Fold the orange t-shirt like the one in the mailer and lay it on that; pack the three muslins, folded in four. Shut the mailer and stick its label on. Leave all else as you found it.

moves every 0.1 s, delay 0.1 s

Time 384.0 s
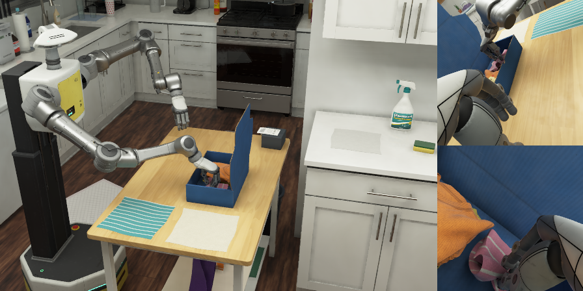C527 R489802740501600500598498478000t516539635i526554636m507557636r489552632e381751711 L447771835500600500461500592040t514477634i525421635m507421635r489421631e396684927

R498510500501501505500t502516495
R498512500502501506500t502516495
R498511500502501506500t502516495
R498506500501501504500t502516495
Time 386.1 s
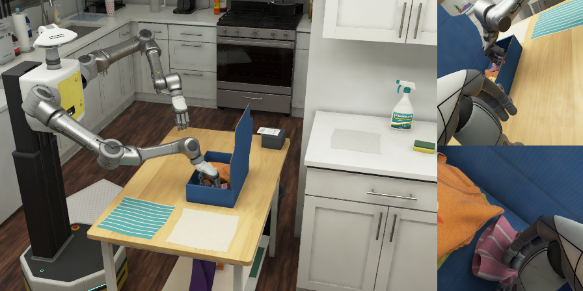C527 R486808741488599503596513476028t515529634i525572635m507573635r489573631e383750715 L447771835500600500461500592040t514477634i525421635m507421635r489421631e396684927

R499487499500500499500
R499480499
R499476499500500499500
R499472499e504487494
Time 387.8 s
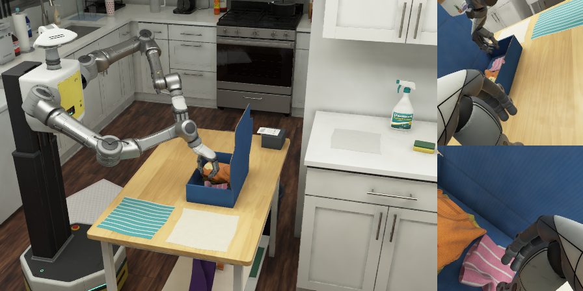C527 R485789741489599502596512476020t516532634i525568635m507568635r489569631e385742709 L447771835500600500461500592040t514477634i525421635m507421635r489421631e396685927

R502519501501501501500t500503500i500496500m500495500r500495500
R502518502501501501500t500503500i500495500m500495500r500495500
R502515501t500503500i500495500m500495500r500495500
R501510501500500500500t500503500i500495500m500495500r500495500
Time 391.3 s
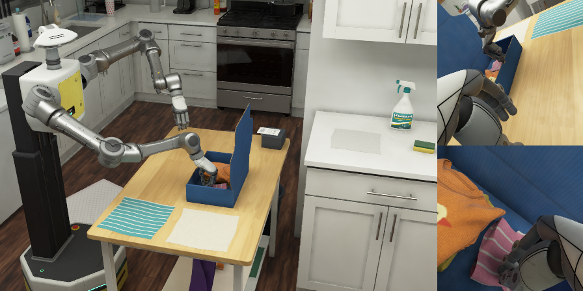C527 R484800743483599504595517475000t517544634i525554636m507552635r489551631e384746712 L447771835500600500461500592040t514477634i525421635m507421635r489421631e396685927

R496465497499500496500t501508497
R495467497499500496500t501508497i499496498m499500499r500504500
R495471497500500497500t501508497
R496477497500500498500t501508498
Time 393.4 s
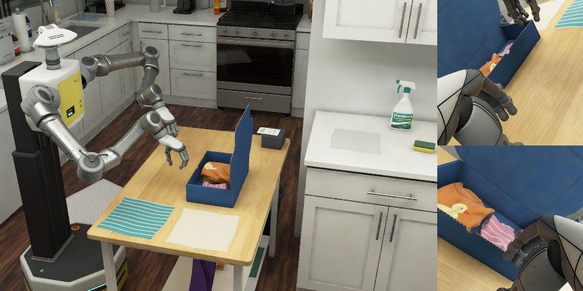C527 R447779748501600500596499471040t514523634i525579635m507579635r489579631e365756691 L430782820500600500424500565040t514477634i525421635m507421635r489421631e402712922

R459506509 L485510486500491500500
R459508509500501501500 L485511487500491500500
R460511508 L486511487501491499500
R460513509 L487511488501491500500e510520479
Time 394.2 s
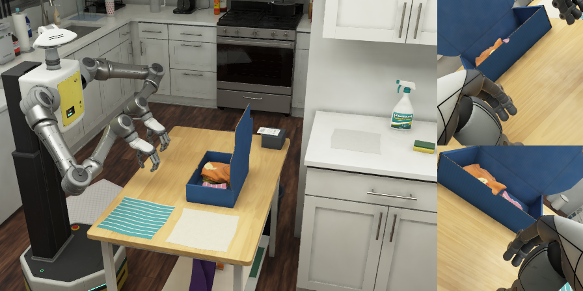C527 R412789756501600500595499469040t514523634i525579636m507579635r489579631e349768689 L419792809500600499408500540040t514477634i525421635m507421635r489421631e409730907

R469516508500501501500e485513503 L493508494501493499500
R476513506 L495505495500494499500
R485508503 L497503497500496500500
R493504502 L498502499
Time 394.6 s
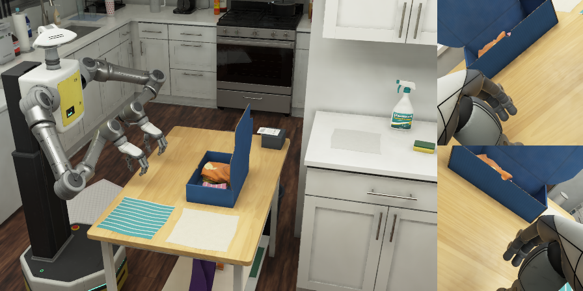C527 R402795758501600500595499468040t514523634i525579635m507579635r489579631e343773690 L417795807500600500405500533040t514477634i525421635m507421635r489421631e410735902

hold
hold
R499499500
hold
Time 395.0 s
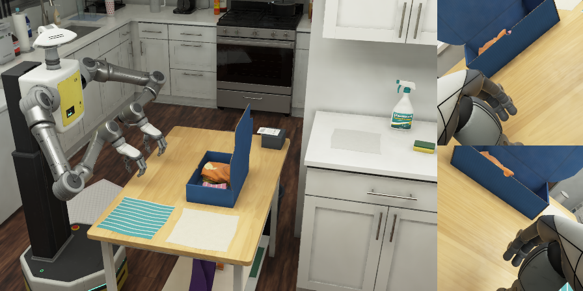C527 R401795758500600500595500468040t514523634i525579636m507579635r489579631e343773690 L417795807500600500405500532040t514477634i525421635m507421635r489421631e410735902

hold
R499499500
L500499501
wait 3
B500497500
B500490500
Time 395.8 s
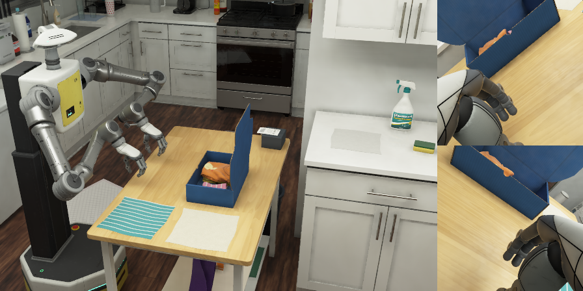C527 R401795758500600500595500468040t514523634i525579636m507579635r489579631e343773689 L418795807500600500405500532040t514477634i525421635m507421635r489421631e410735902

B499479500
R498500497500500500500 L498499497 B498467500
B498457500
R498499497 B498449500
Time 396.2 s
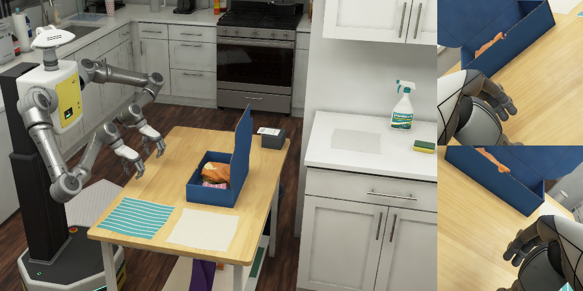C527 R399795749500600500595500468040t514523634i525579636m507579635r489579631e340773677 L415795797500600500405500532040t514477634i525421635m507421635r489421631e407735889

B498441500
B498436501
B498433501
B498432500
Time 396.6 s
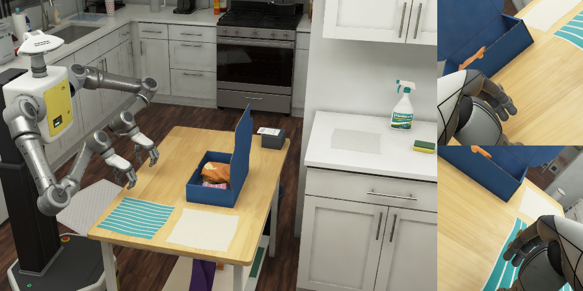C527 R393795724500600500595500468040t514523634i525579636m507579635r489579631e334773652 L409795772500600500405500532040t514477634i525421635m507421635r489421631e400735864

B498433500
B497435500
B497440500
B498447500
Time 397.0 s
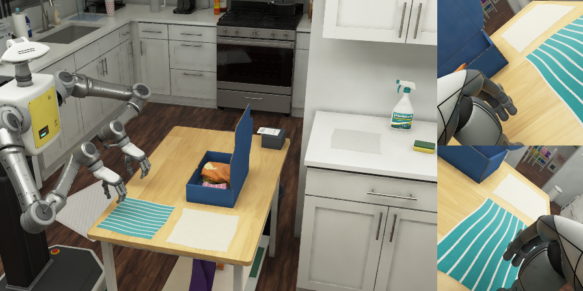C527 R385795693500600500595500468040t514523634i525579635m507579635r489579631e328773625 L401795742500600500405500532040t514477634i525421635m507421635r489421631e394735838

B499455500
B499465500
B499476500
B499488500
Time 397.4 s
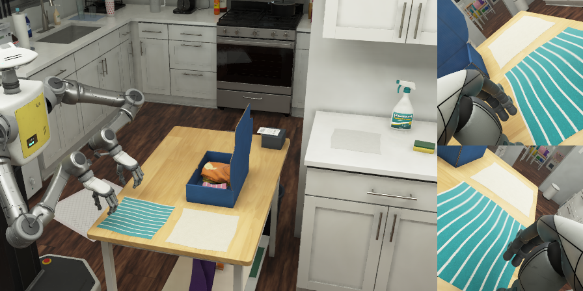C527 R381795678500600500595500468040t514523634i525579636m507579635r489579631e324773610 L398795726500600500405500532040t514477634i525421635m507421635r489421631e390735823

hold
hold
hold
hold
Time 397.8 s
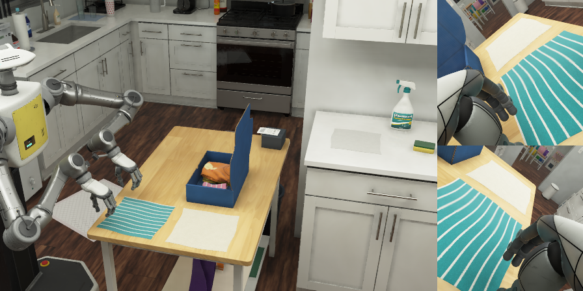C527 R381795678500600500595500468040t514523634i525579636m507579635r489579631e324773609 L397795727500600500405500532040t514477634i525421635m507421635r489421631e390735822

hold
hold
hold
R499500501 L499500501
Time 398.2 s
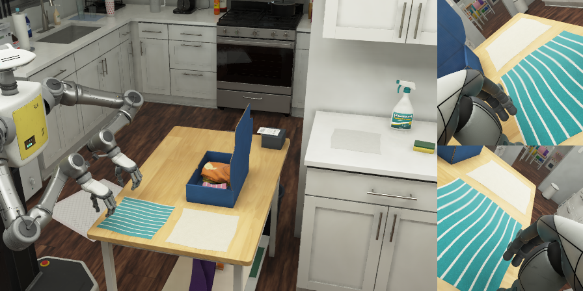C527 R381795678500600500595500468040t514523634i525579636m507579635r489579631e324773609 L397795726500600500405500532040t514477634i525421635m507421635r489421631e390735822

R497504501 L498504500
R495510501 L496510500
R494516502 L494516500
R494521502 L494520500
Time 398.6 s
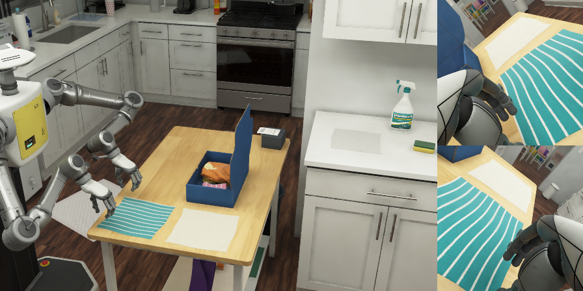C527 R380798678500600500595500468040t514523634i525579636m507579635r489579631e321775610 L397798726500600500405500532040t514477634i525421635m507421635r489421631e389738821

R495523502 L496523500
R497522501e490504499 L497523500e495512499
R498519500e493502498 L498519500
R499514500e495502499 L499513500500501499500
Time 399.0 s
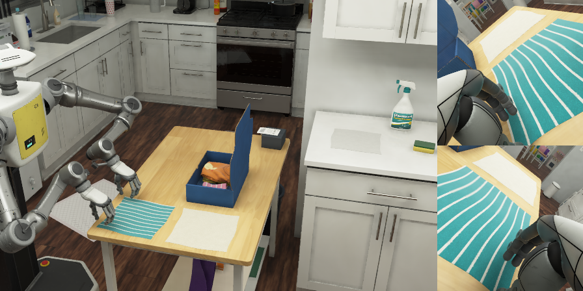C527 R379808679500600500595500468040t514523634i525579636m507579635r489579631e317777609 L395808726500600500405500532040t514477634i525421635m507421635r489421631e386744821

R499507500e497501499 L499507500
Re499500500
R498500500500501500500
hold
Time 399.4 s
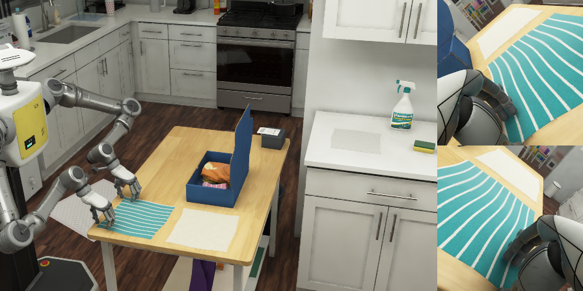C527 R379810679500600500595500468040t514523634i525579635m507579635r489579631e316777609 L395810726501600500406500533039t514477634i525421635m507421635r489421631e386745821

R499500500
Rt500502500i500498500m500499500r500498500 Lt500498500i500501500m500502500r500501500
R501500499t501505500i500495500m500496500r500495500 L501500499t501495500i500504500m500505500r500505500
R502500499i500495500m500496500r500495500 L502500499
R503500499t501504500i500495500m500496500r500495500 L503500499t501495500i500504500m500505500r500505500
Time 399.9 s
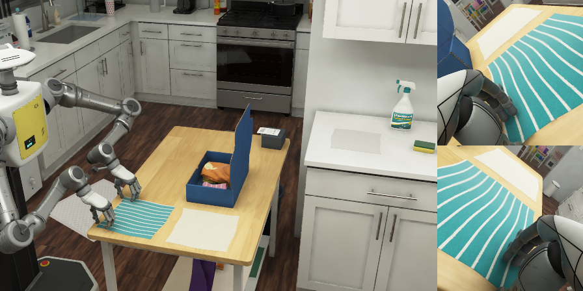C527 R379810679500600500594500467034t515526634i525576636m507576635r489576631e316777609 L396810726500600500406500533034t514475634i525424635m507425635r489424631e386744821

R502500499t501504500i500495500m500496500r500495500 L503500499t501496500i500504500m500505500r500504500
R502501499i500495500m500496500r500495500 L503500499t501496500i500504500m500505500r500504500
R503501499t501504500i500495500m500496500r500495500 L503501499t501496500i500504500m500505500r500504500
R503501499i500495500m500496500r500495500 L502501499t501495500i500504500m500505500r500504500
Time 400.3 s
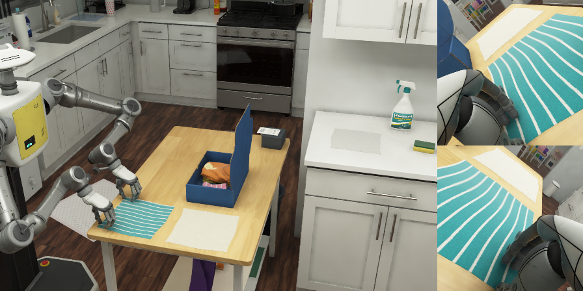C527 R381810678500600500594500467023t515531634i525569635m507570635r489569631e317777609 L397810726500600500406500533025t515471634i525430635m507432635r489430631e386744820

R503501499t501504500i500495500m500496500r500495500 L503501499i500504500m500505500r500504500
R503501499t501504500i500495500m500496500r500494500 L503501499t501494500i500504500m500505500r500504500
R503501499i500495500m500496500r500494500 L503501499t501493499i500504500m500505500r500504500
R502501499t501504500i500495500m500496500r500494500 L503501498t501492499i500504500m500505500r500504500
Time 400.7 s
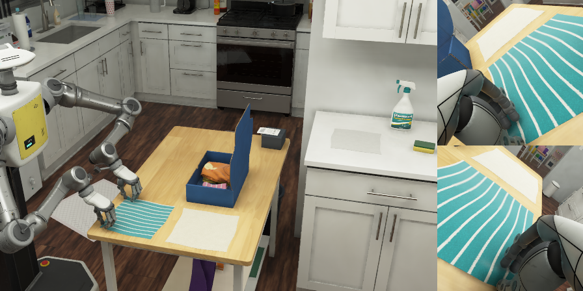C527 R382810678500600500594500467013t516535634i525563635m507565635r489561632e317777609 L398810725500600500406500533016t515469635i525435635m507438635r489435631e387744820

R502501499t501504500i500495500m500496500r500494500 L503501498t501492499i500504500m500505500r500505500
Rt501504500i500495500m500496500r500494500 L502501499t501494500i500504500m500505500r500505500
Rt501504500i500495500m500496500r500494500 Lt501495500i500504500m500505500r500505500
Rt501504500i500495500m500495500 Lt501494500i500504500m500506500r500505500
